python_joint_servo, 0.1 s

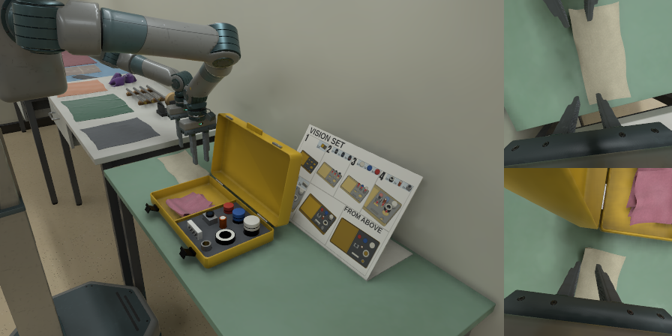R joints 82 13 -126 92 -102 54 -1, 545 -53 61, 1 -2 -100, -100 4 -1, 36. L joints 57 27 -85 91 60 -80 -34, 576 119 59, 1 0 -100, -99 15 -1, 40. Torso joints 912. Base. Camera -88 -1262 743, 52 72 -47, 81 -58 1
right.servo_j([1.435, 0.226, -2.203, 1.613, -1.787, 0.941, -0.025])
right.gripper.move(0.036)
left.servo_j([0.996, 0.473, -1.488, 1.581, 1.048, -1.390, -0.591])
left.gripper.move(0.040)
torso.move(0.912)
base.move(0.000, 0.000, 0.000)

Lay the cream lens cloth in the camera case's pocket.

right.servo_j([1.465, 0.191, -2.230, 1.688, -1.842, 0.983, -0.098])
left.servo_j([1.022, 0.465, -1.507, 1.585, 1.069, -1.390, -0.724])
left.gripper.move(0.044)
